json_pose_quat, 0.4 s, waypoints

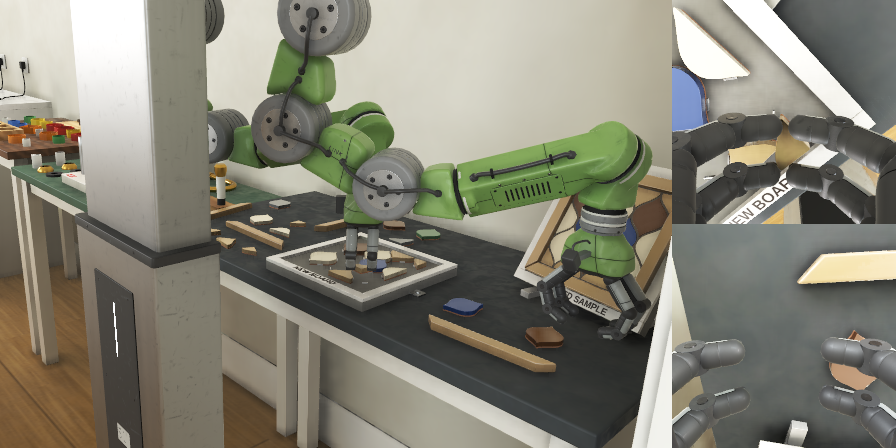R 293 -547 60, 0 0 -100, -2 100 0, 47, tips 19 -32 131, 18 31 131, -18 32 131, -18 -32 131. L 222 -154 51, 0 0 -100, -72 -69 0, 3, tips 18 10 131, 18 -9 131, -18 -10 131, -18 10 130. Base. Camera -559 -920 463, 65 70 -29, 74 -68 3
{"right": {"position": [0.293, -0.547, 0.060], "rotation": [0.002, -0.011, 1.000, 0.000], "gripper": 0.047, "thumb": [0.019, -0.032, 0.131], "index": [0.018, 0.031, 0.131], "middle": [-0.018, 0.032, 0.131], "ring": [-0.018, -0.032, 0.131]}, "left": {"position": [0.222, -0.154, 0.051], "rotation": [0.001, -0.920, 0.392, -0.002], "gripper": 0.003, "thumb": [0.018, 0.010, 0.131], "index": [0.018, -0.009, 0.131], "middle": [-0.018, -0.010, 0.131], "ring": [-0.018, 0.010, 0.130]}, "base": [0.000, 0.000, 0.000]}

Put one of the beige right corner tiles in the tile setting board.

{"right": {"rotation": [0.002, -0.011, 1.000, -0.001], "middle": [-0.018, 0.031, 0.131]}, "left": {"position": [0.225, -0.156, 0.040], "gripper": 0.000, "thumb": [0.018, 0.006, 0.128], "index": [0.018, -0.003, 0.128], "middle": [-0.018, -0.001, 0.125], "ring": [-0.018, 0.000, 0.124]}}
